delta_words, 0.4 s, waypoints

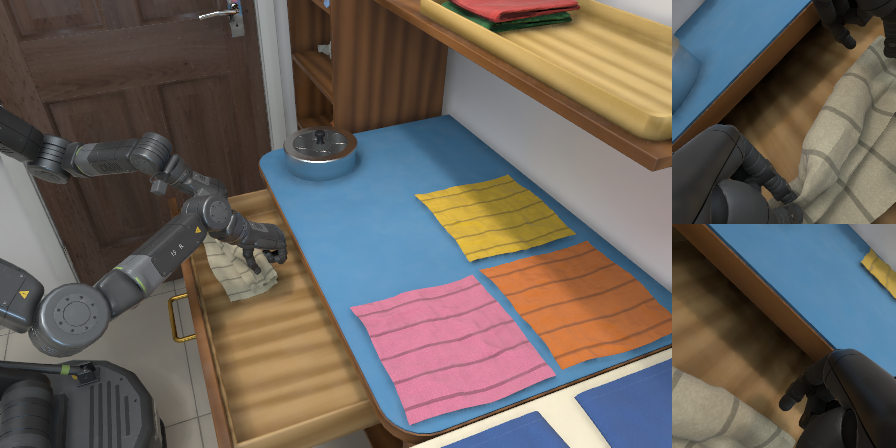R -169 768 864, 3 100 2, 86 -4 50, 25, tips 15 19 124, 15 74 126, 6 44 74, -10 40 66, -22 39 60. L -310 758 1001, 0 100 0, -99 0 -17, 0, tips 15 -39 125, 16 -53 126, 6 -45 63, -10 -43 56, -22 -42 51. Base. Camera 1470, -2 61 79, 100 3 0

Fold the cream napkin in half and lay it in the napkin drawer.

R right 1 down 15 tipaway 0 close 1t500500500i500500500m500500500r500500500l500500500 L right 0t501488496i502510496m500501501r499501500l500500500 B500500500
